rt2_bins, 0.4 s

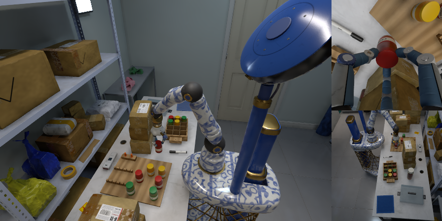R 412 -105 184, 1 0 -100, 97 23 1, 37, tips 0 -26 147, 23 14 147, -23 14 147. Base. Camera 145 749 1041, 20 -81 -56, -98 -21 -3

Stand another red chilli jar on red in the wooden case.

0 100 60 139 127 128 133 214 128 128 128 128 128 128 128 128 128 128 128 128
